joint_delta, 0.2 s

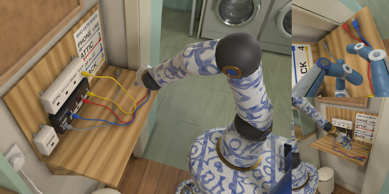R joints -50 23 -58 131 109 -25 123, 485 -177 112, 37 -68 -64, -31 55 -77, 31, tips 0 28 102, 19 10 147, -18 10 147. Torso joints 511. Base. Camera 223 568 827, 22 -65 -73, -95 -33 0

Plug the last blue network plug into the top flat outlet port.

R572598549449614456521499t500500499i500500500m500500500 B500500500
